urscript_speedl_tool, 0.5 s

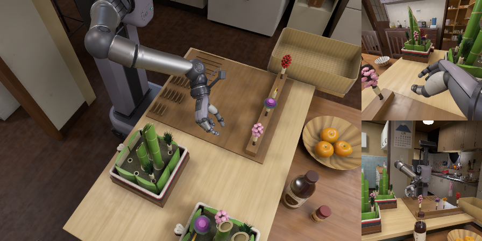R 91 734 461, 66 64 -39, -51 0 -86, 13, tips 12 21 104, 13 57 106, 5 37 62, -8 33 56. Base. Camera 851, -4 83 56, 100 4 0

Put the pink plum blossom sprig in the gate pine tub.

speedl(in_tool([0.041, -0.062, 0.089, -0.11, -0.01, 0.09]), a=5)
rq_move(213)
set_thumb([0.000, 0.000, 0.000])
set_index([0.000, 0.000, 0.000])
set_middle([0.000, 0.000, 0.000])
set_ring([0.000, 0.000, 0.000])
set_base([0.000, 0.000, 0.000])
